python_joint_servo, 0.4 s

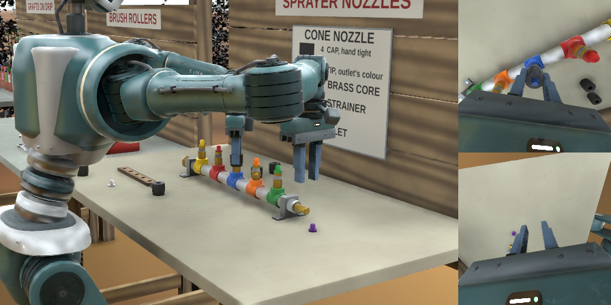R joints 107 73 -103 118 -84 90 -51, 383 -321 169, 0 0 -100, -99 -11 0, 28. L joints 95 31 -103 87 -85 79 -164, 509 140 100, 0 0 -100, 64 77 0, 32. Torso joints 388. Base. Camera -441 -1351 499, 52 83 -21, 85 -53 0
right.servo_j([1.871, 1.273, -1.798, 2.068, -1.463, 1.578, -0.893])
right.gripper.move(0.028)
left.servo_j([1.655, 0.539, -1.805, 1.525, -1.490, 1.384, -2.860])
left.gripper.move(0.032)
torso.move(0.388)
base.move(0.000, 0.000, 0.000)

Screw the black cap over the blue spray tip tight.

left.servo_j([1.656, 0.542, -1.805, 1.529, -1.492, 1.381, -2.806])
left.gripper.move(0.043)
